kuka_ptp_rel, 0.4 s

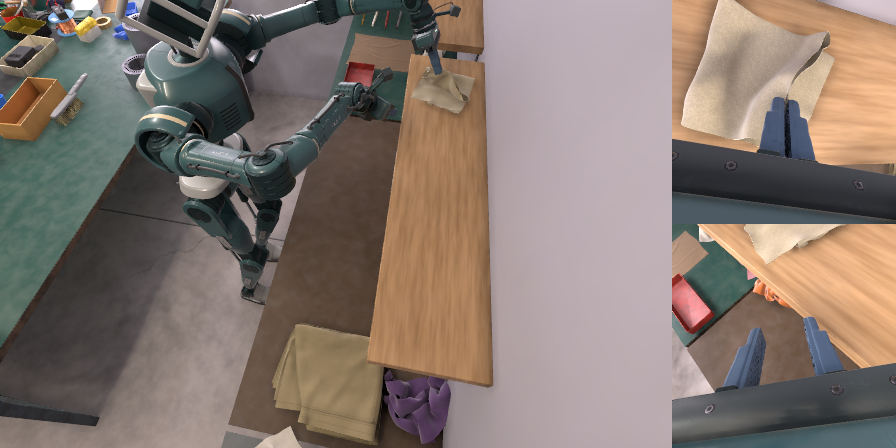R joints 107 22 -99 94 87 -39 25, 542 82 1203, 44 63 -64, 82 -57 0, 40. L joints 96 36 -73 61 84 -79 -160, 674 248 1231, 48 -22 -85, -13 -98 18, 2. Torso joints 492. Base. Camera 548 -772 1929, -9 52 -85, 98 18 0

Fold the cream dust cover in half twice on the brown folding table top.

L: PTP_REL {A1 1.34, A2 -2.65, A3 1.32, A4 -8.38, A5 1.74, A6 -1.28, A7 -2.66}
L: GRIP(4.1)
